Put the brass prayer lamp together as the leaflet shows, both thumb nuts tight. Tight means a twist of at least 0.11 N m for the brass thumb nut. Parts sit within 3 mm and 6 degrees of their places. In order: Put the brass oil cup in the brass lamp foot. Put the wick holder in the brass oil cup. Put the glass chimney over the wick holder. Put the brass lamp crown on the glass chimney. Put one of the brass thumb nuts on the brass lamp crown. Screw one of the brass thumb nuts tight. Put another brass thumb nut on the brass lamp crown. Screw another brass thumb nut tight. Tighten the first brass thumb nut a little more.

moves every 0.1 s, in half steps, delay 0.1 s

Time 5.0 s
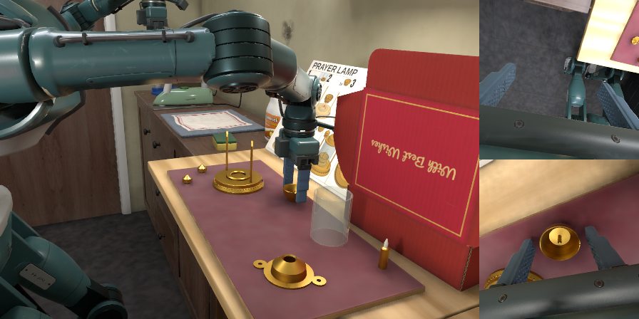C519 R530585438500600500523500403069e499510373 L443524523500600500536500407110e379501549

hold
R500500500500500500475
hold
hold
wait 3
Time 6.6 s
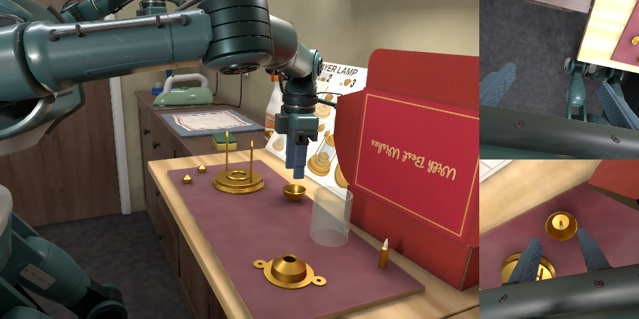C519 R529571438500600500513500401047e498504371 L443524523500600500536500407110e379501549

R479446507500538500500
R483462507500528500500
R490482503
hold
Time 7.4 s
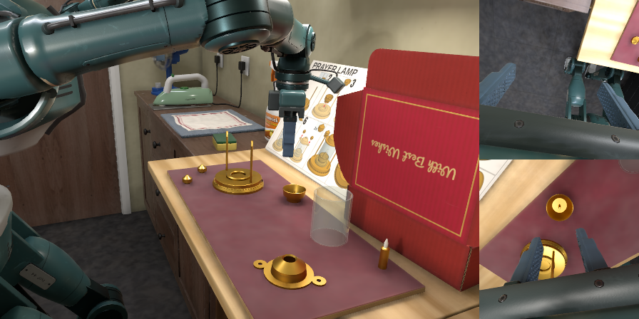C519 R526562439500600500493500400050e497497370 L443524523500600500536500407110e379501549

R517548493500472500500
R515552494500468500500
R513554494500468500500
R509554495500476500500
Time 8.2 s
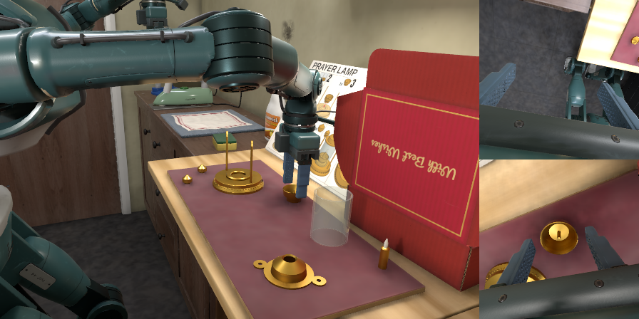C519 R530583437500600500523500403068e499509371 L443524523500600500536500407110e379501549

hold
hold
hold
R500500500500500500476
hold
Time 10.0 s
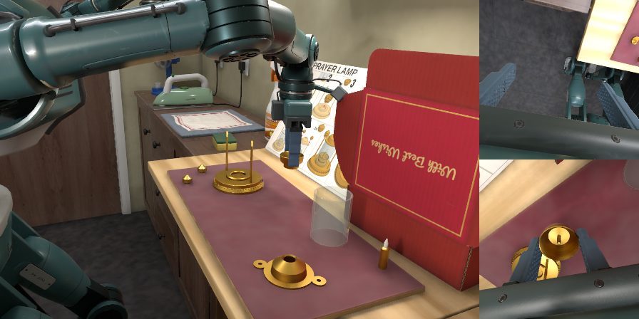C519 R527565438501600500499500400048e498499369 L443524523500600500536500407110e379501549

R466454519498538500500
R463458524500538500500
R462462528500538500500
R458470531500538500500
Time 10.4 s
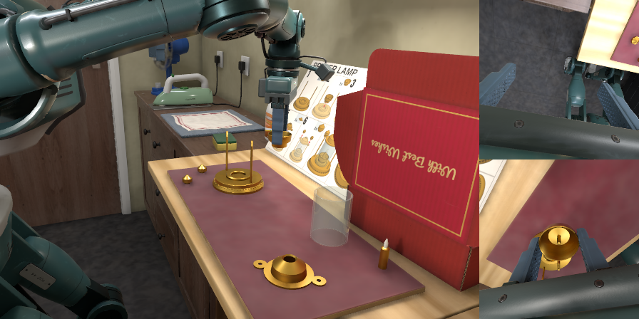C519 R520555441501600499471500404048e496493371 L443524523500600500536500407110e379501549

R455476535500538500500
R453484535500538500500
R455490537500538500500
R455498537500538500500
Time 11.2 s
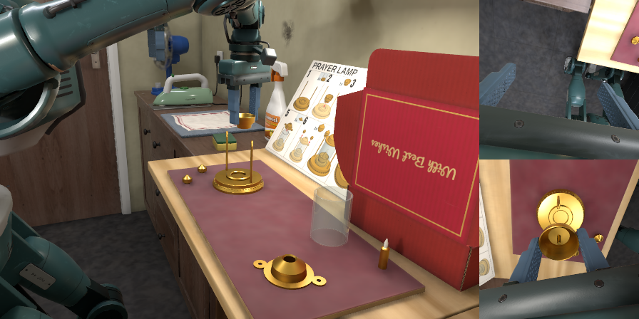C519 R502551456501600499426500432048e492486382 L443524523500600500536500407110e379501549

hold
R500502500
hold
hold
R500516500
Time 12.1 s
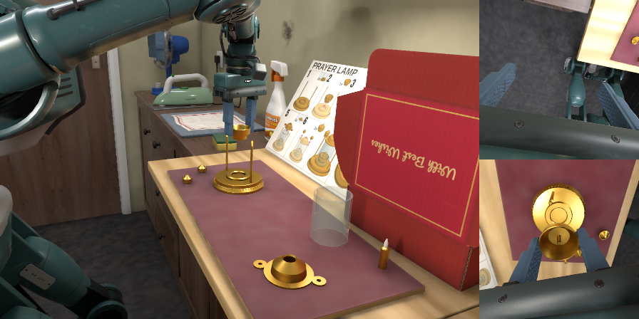C519 R500559457500600500421499439048e493489384 L443524523500600500536500407110e379501549

R498570500
R500554500
R500538500
R500518500
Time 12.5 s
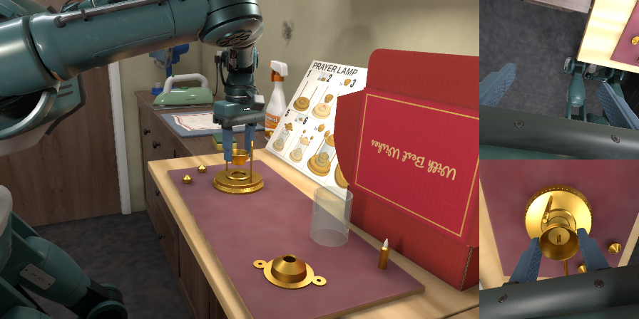C519 R500573457499600500421500439048e495496386 L443524523500600500536500407110e379501549

R500506500
hold
hold
R500508500498502500500
R500516500
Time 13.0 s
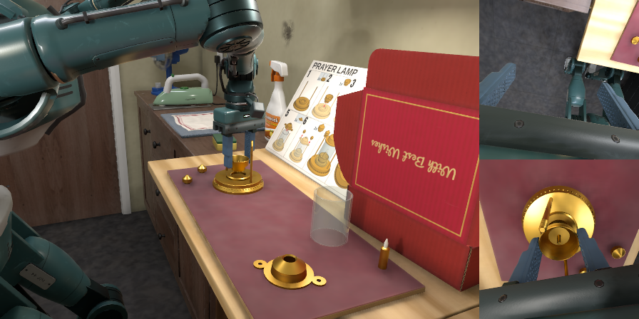C519 R500576457500600500421500439048e495498386 L443524523500600500536500407110e379501549

R500522498
R500522498e499502506
R500514500e499500504
R500504500
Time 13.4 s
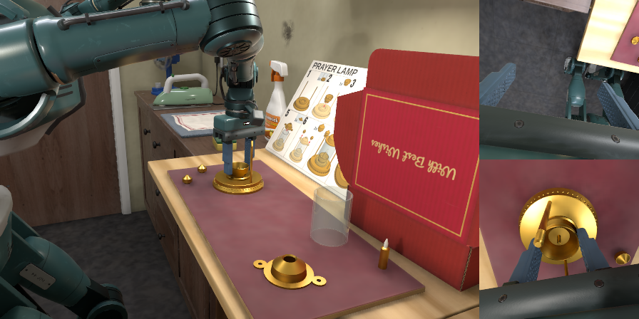C519 R500580457500600500421500439048e495499387 L443524523500600500536500407110e379501549

hold
hold
R500502500500500500515
hold
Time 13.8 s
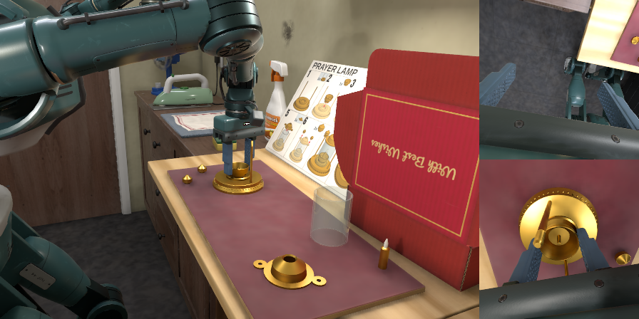C519 R500580457500600500421500439048e495499387 L443524523500600500536500407110e379501549

R500502500
hold
R500488500
R502466498500498500500
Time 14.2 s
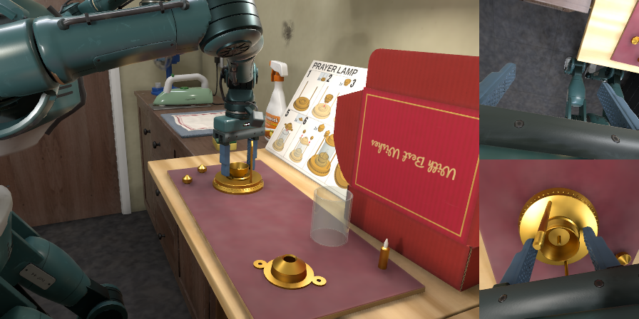C519 R500580457500600500421500439063e495499387 L443524523500600500536500407110e379501549

R510444484500488500500
R525434462500476500500
R541436439500468500500
R549446424500464500500
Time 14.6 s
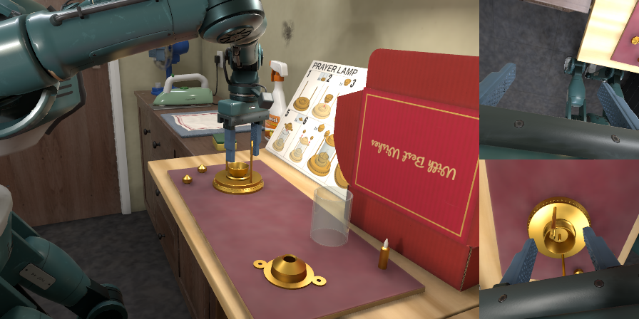C519 R504569452500600500428500430063e495495382 L443524523500600500536500407110e379501549

R552458415500462500500
R555466411500462502500
R557472411498462502500e497496426
R559478410498462500500e494498430
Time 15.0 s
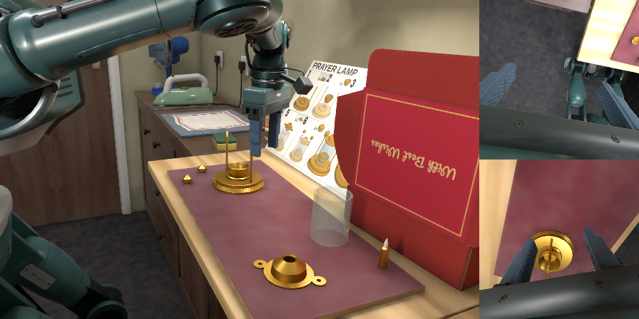C519 R515560434500600500450500414063e496492364 L443524523500600500536500407110e379501549

R559482410500462500500e492504432
R561486408500462500500e490508435
R561490408500462500500
R561494410500462500500
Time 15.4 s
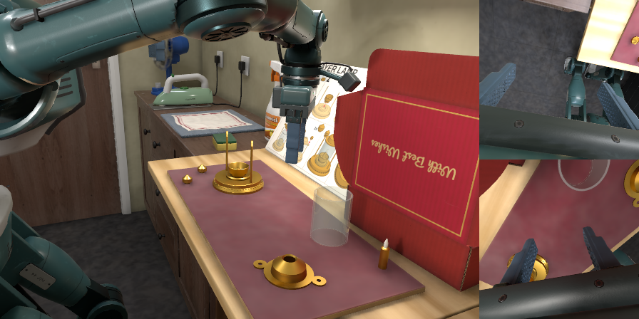C519 R528556415500600500475500403063e494493350 L443524523500600500536500407110e379501549

R561498410498462500500
R563502410498462500500
R563508410500462500500
R564518412500462500500
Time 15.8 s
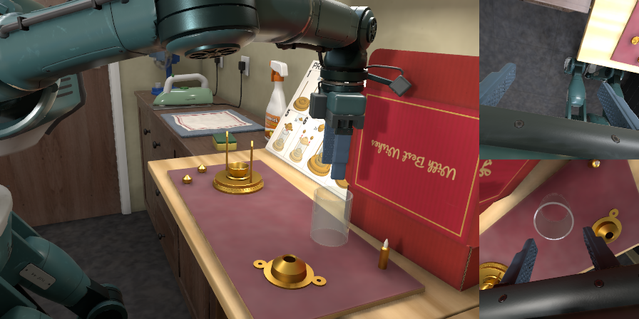C519 R541556396499600500503500400063e492496340 L443524523500600500536500407110e379501549

R563530418500462500500e498520486
R558544431500462500500e504520499
R547550450500468498500
R532548473500476498500
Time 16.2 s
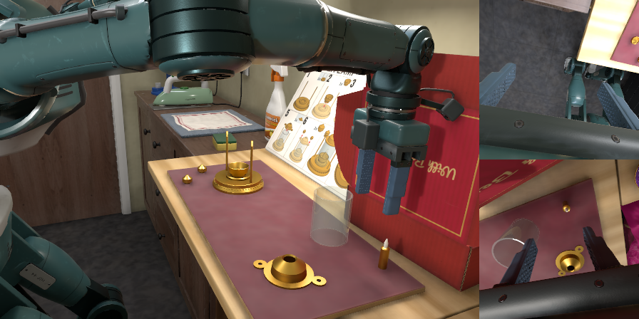C519 R553563380499600500529501404063e492501337 L443524523500600500536500407110e379501549

R519534489500484498500
R508516499
hold
hold
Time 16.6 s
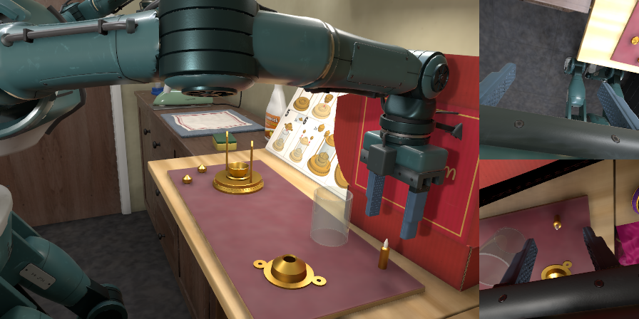C519 R557569377500600500538500408063e493505338 L443524523500600500536500407110e379501549

R500500500
R500508500500500500472
R503520504
R503536504
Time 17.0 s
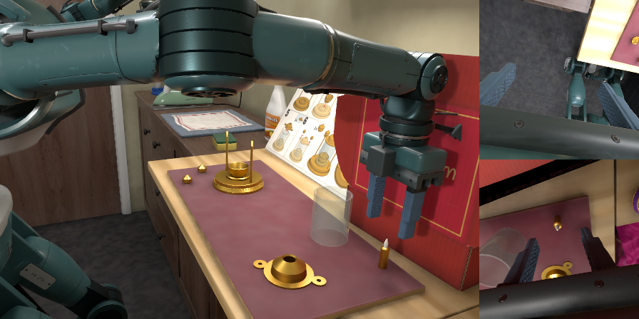C519 R557570378500600500538500408052e493505338 L443524523500600500536500407110e379501549

R503546504
R502546500
R500540500
R500526500
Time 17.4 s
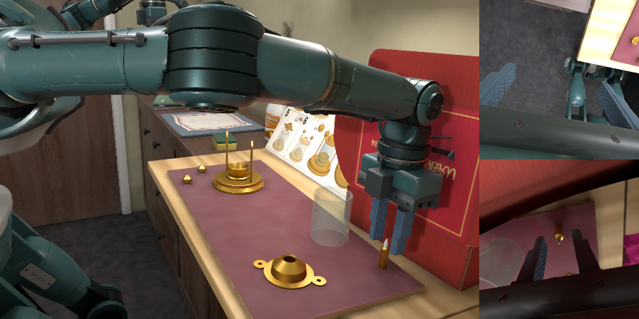C519 R557579378500600500538500408035e494509340 L443524523500600500536500407110e379501549

R500512500
hold
hold
R500500500500500500475
hold
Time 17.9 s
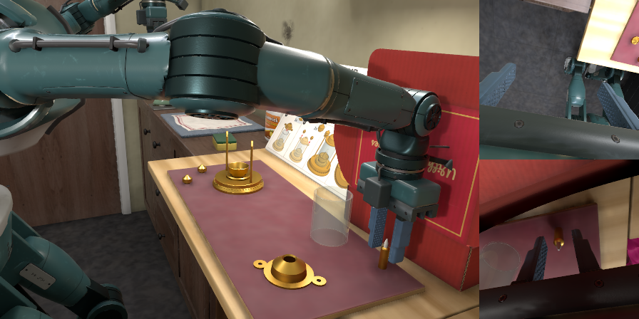C519 R557581378500600500538500408035e495510340 L443524523500600500536500407110e379501549

hold
hold
hold
hold
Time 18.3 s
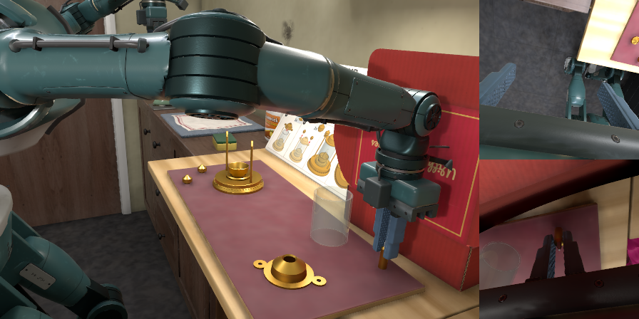C519 R557581378500600500538500408012e495510340 L443524523500600500536500407110e379501549

R498496500498502500497
R494476501498506500500
R486452502500510500500
R471428506500520500500
R456416515500528500500
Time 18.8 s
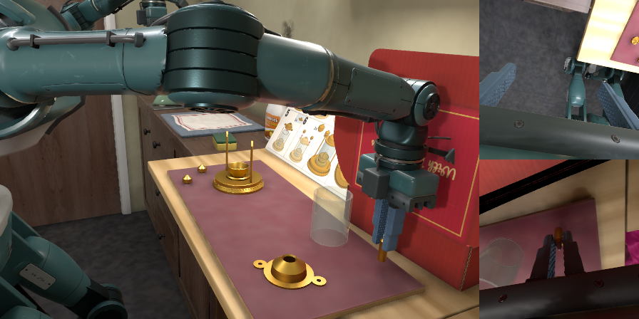C519 R556577378500600499534499406012e494508338 L443524523500600500536500407110e379501549

R444414533500532500500
R436422546500532500500e483456484
R432432559500534500500e487456496
R429440567500534502500
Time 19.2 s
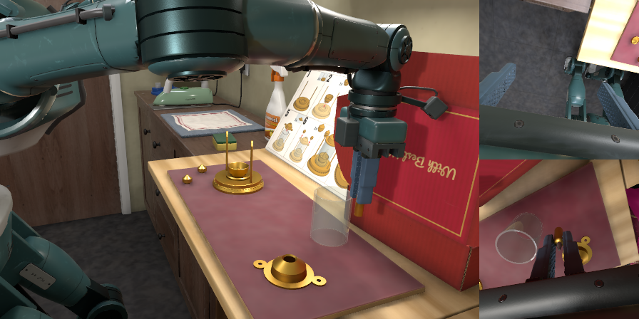C519 R545559384501600499513499401012e490499333 L443524523500600500536500407110e379501549

R428450575500534502500
R431458579500534500500
R430468583500534500500
R432474587500534502500e507468545
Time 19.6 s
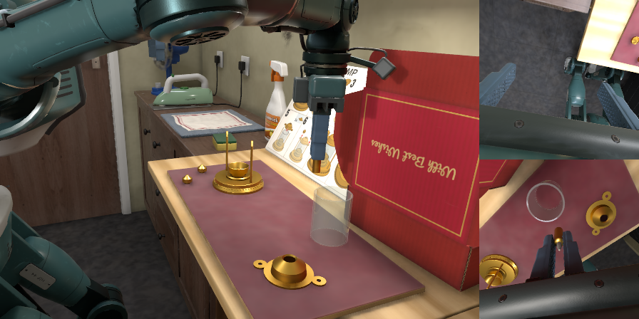C519 R530549399501600499489499401012e489492336 L443524523500600500536500407110e380501549

R432482589500532502500e508468555
R435488593500534500500e509474561
R437498594500534500500e508478568
R439504594502534500500e507480576
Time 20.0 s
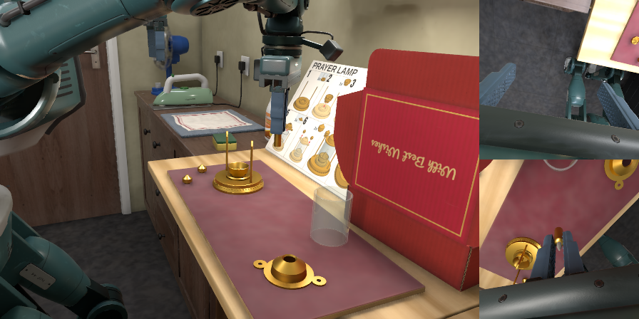C519 R516545418500600499465499406012e491486347 L443524523500600500536500407110e379501549

R444514595502534500500e506486582
R448524597500532500500e503492589
R456538596500534500500
R463550590500534500500
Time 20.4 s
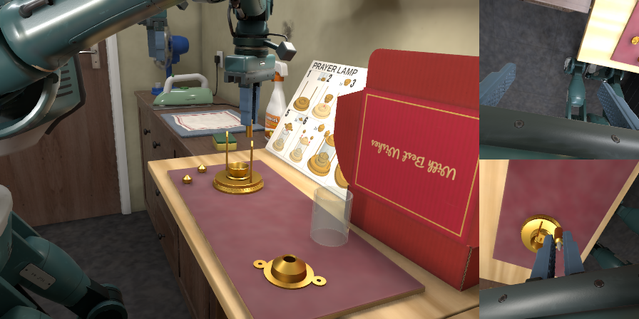C519 R504547438500600499444499417012e493483365 L443524523500600500536500407110e379501549

R479566578502532500500
R495574563502530500500
R508568541502524500500
R511552521500518500500
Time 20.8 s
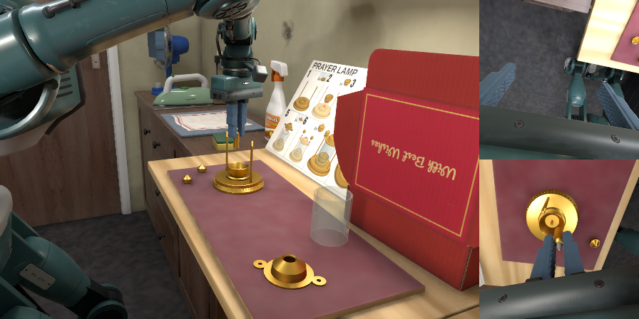C519 R499560455500600499426499433012e493488382 L443524523500600500536500407110e380501549

R509528507
R504510501
R502500500502500498500
hold
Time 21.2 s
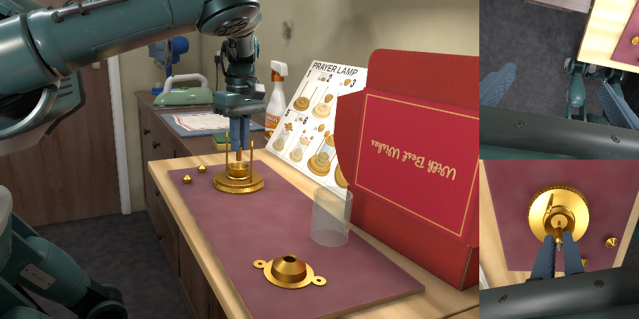C519 R500567458499600499421499439012e493492386 L443524523500600500536500407110e380501549

hold
R500508498
R500516498500498502500
R500520498
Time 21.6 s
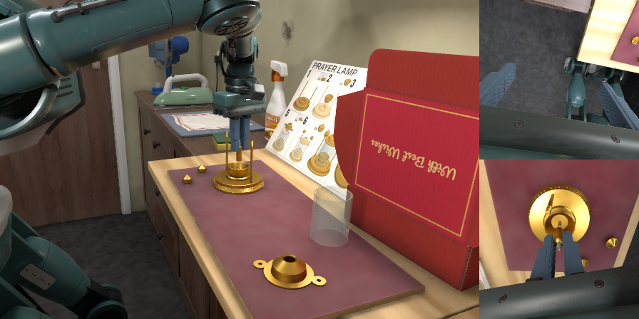C519 R500568458500600500420500439012e494492386 L443524523500600500536500407110e379501549

R500520498
R500522498
R500522500
R500522500
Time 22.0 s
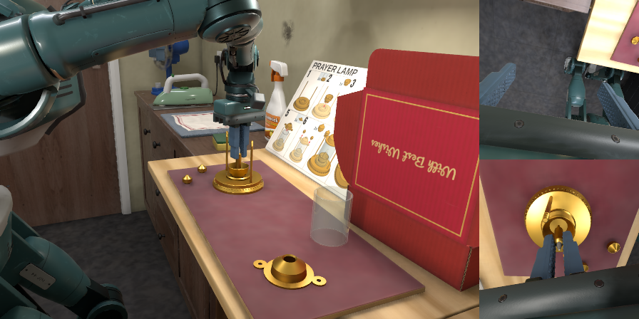C519 R500572457499600500421499439012e494495386 L443524523500600500536500407110e379501549

R500520500e499502504
R500514500
hold
hold
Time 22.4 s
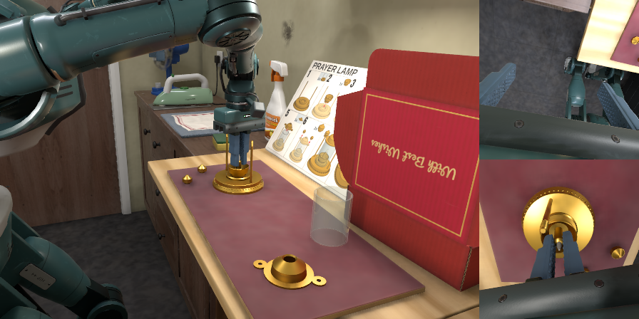C519 R500576457499600500421499439012e494496387 L443524523500600500536500407110e380501549

hold
R500500500500500500540
R500500500500500500540
R500498500500500500540
R500492500500500500540
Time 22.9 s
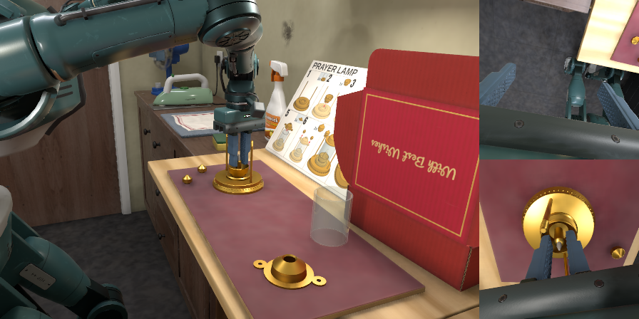C519 R500576457499600500421499439024e494496387 L443524523500600500536500407110e380501549

R500474500500500500540
R503456495500496500540
R520448473502480500534
R539452448502464500500
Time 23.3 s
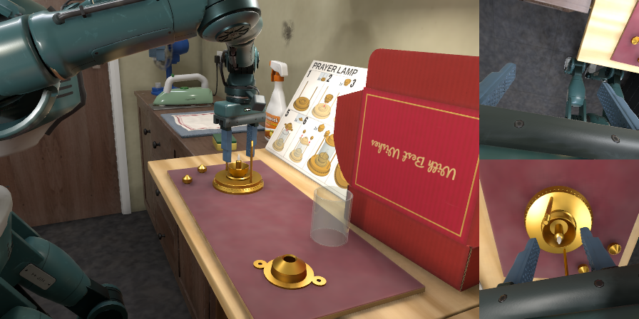C519 R501571457499600500422499438060e494494386 L443524523500600500536500407110e380501549

R553468423500450500500
R560482416500444500500
R564490412500442500500
R563492410500442500500e503508425
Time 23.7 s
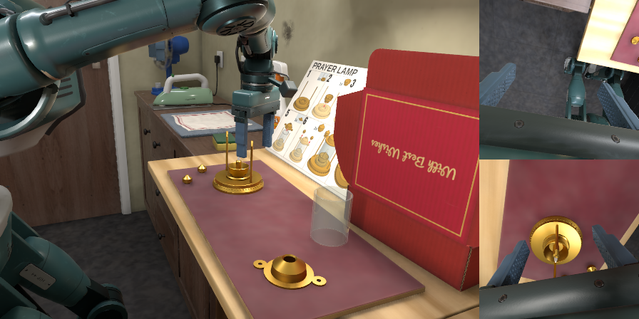C519 R511563443500600501446500416085e496492371 L443524523500600500536500407110e380501549

R563494410500442500500e498504430
R563494410498442500500
R565496409498442500500
R564496412500442500500
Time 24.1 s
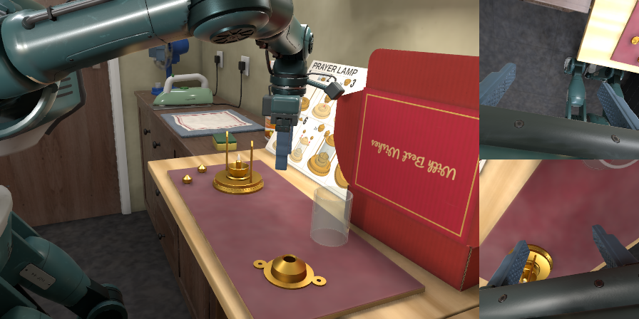C519 R524562424500600500485500401085e496494355 L443524523500600500536500407110e379501549

R562498414500444500500
R557498421500448500500
R547498434500458500500
R532500455500470500500
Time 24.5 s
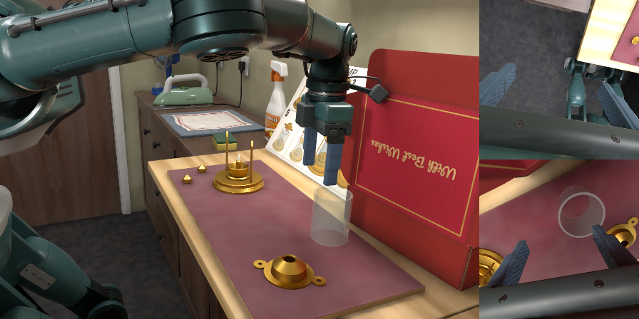C519 R537561406500600500525501403085e494498344 L443524523500600500536500407110e379501549

R517500475500484500500
hold
hold
R500500502
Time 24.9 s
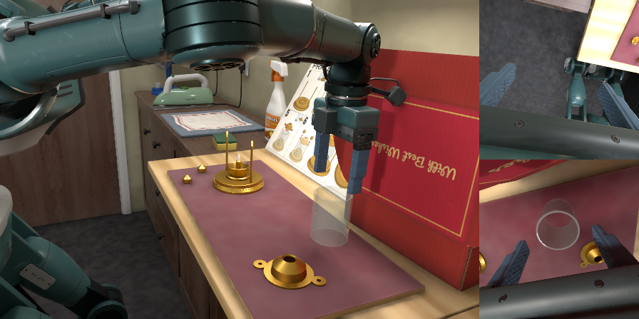C519 R541561399499600501538501408085e494499342 L443524523500600500536500407110e379501549

R500502502
R500514502498500498500
R500530502
R498544502
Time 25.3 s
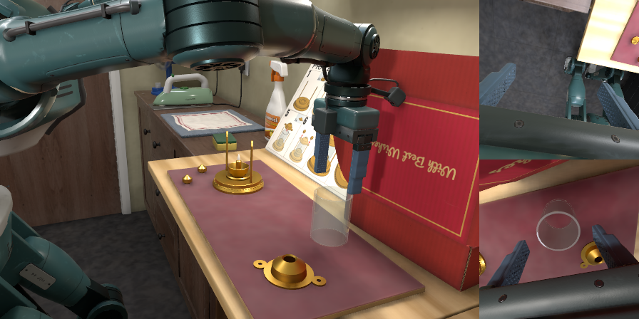C519 R541562400500600500538500408085e494500342 L443524523500600500536500407110e379501549

R500550500e505514505
R500544500
R500532500
R500518500
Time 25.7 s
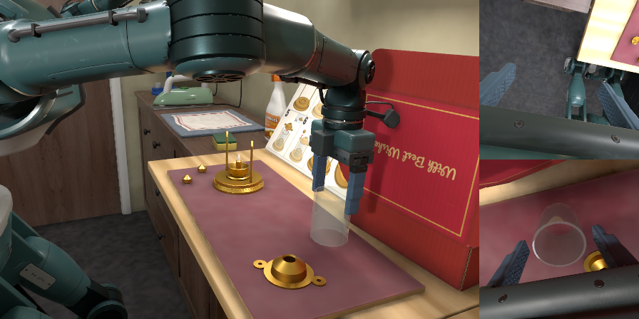C519 R541571400500600499538499408085e495503343 L443524523500600500536500407110e379501549

hold
hold
hold
R500500500500500500475
hold
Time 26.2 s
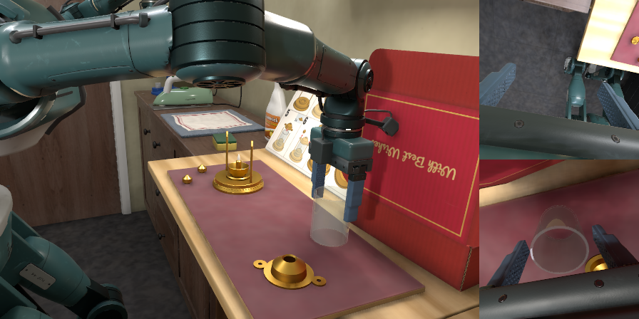C519 R541574400500600500538499408085e495504343 L443524523500600500536500407110e379501549

hold
hold
hold
hold
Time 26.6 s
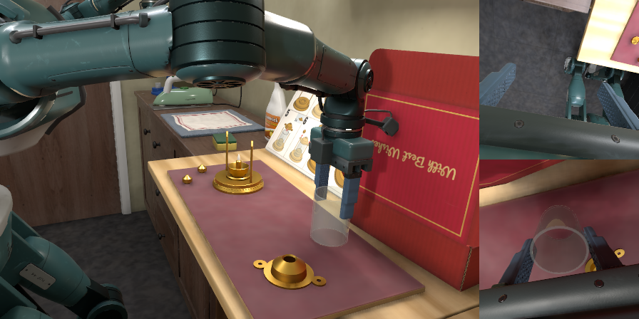C519 R541574400500600500538499408065e495504343 L443524523500600500536500407110e379501549

R496490501500502500500
R490474501500508500500
R481456511500516500500
R470446527500526500500
R462444540500532500500
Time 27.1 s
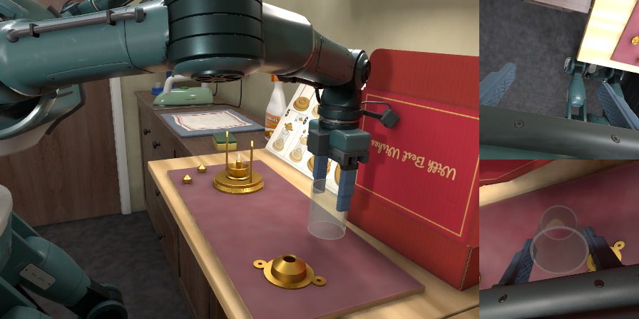C519 R539569401500600500532500405065e494501342 L443524523500600500536500407110e379501549

R458446547500536500500
R459450551500538500500
R460454555500538500500e499466531
R460456557500536500500e499466535
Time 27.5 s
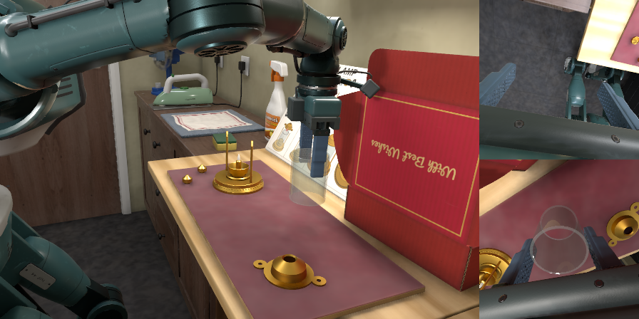C519 R531558410500600500508500400065e494495345 L443524523500600500536500407110e379501549

R458456559500536500500e500470538
R459458561500536500500e498470541
R461462561500538500500e497470545
R461462562500538500500e495470547
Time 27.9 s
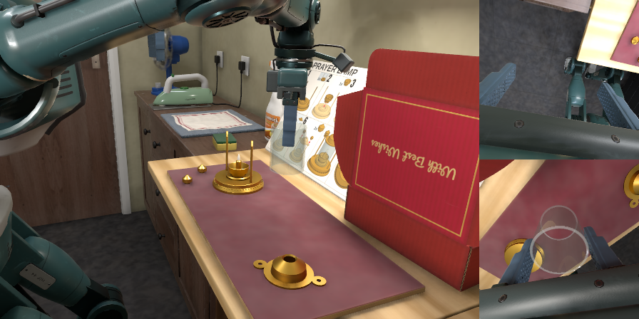C519 R522549422500600499481500402065e494489353 L443524523500600500536500407110e380501549

R459464563500538500500e493472550
R459466565502536500500e492472552
R459468565502536500500
R459472567500536500500
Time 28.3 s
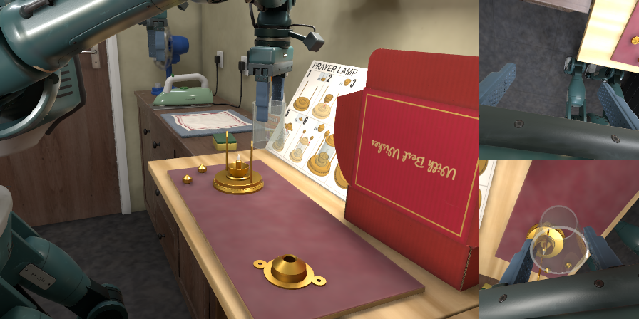C519 R514542435500600500455500411065e492483364 L443524523500600500536500407110e380501549

R459476567500536500500
R459486567500536500500
R461498564500536500500
R469512551500530500500
